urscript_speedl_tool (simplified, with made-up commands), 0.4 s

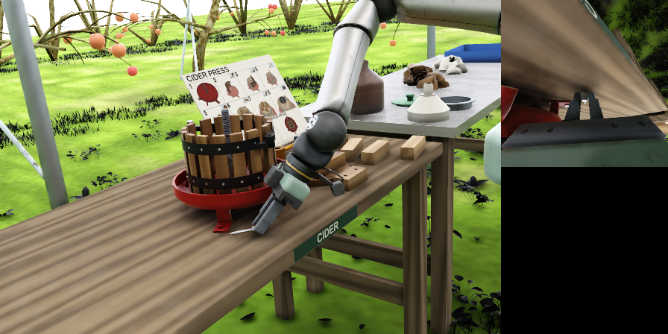R -24 421 938, -64 76 -8, 13 0 -99, 14. Base. Camera 445, -3 30 95, 99 10 0

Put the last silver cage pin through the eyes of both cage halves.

speedl(in_tool([-0.045, 0.000, -0.054, 0.00, 0.00, 0.00]), a=5)
rq_move(255)
set_base([0.000, 0.000, 0.000])
